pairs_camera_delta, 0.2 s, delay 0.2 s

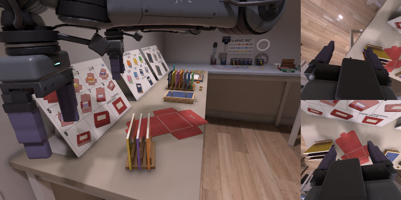R -125 -105 646, 4 93 37, -3 -37 93, 94. L -155 49 275, 4 93 37, -3 -37 93, 94. Base. Camera 365, -4 -93 -37

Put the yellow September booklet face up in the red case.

R: position x=+19 y=+5 z=+16 rotation rx=-0.4 ry=-11.1 rz=-4.3 grip=-10 | L: position x=+0 y=+0 z=+0 | base forward=+0 left=+0 turn_left=+0.0
